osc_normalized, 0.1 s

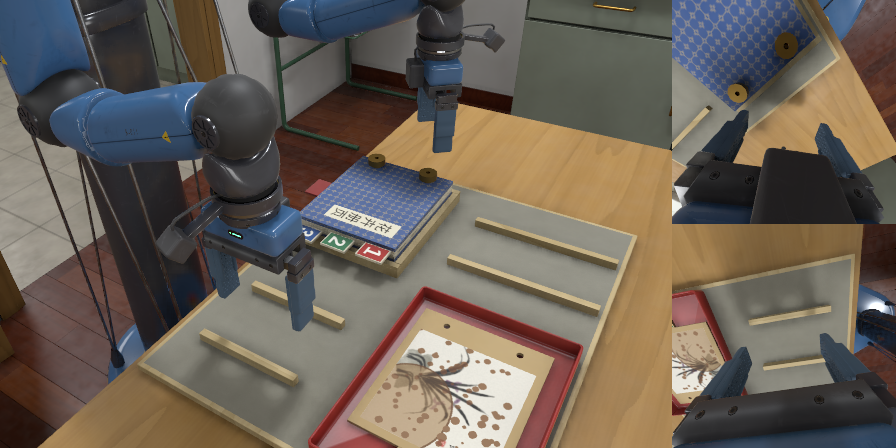R 399 -241 92, 1 0 -100, -100 -2 -1, 93. L 396 199 100, 0 0 -100, -63 77 0, 94. Base. Camera 747 -600 558, -45 66 -60, 84 54 -4

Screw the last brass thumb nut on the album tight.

done
